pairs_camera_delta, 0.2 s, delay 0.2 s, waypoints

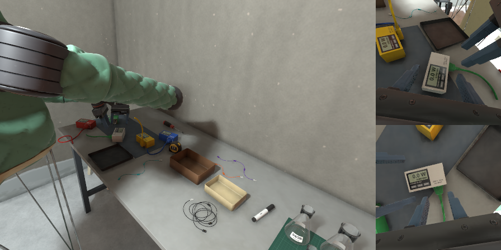R -486 -1 1220, 20 87 45, 11 44 -89, 41. L -438 -16 1291, 5 91 -40, -99 -1 -14, 80. Base. Camera 674, 7 -90 -44

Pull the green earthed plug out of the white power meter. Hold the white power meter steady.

R: position x=-1 y=+9 z=+4 | L: position x=-1 y=+8 z=+2 rotation rx=+0.2 ry=+0.1 rz=-0.4 | base forward=+0 left=-1 turn_left=+0.0
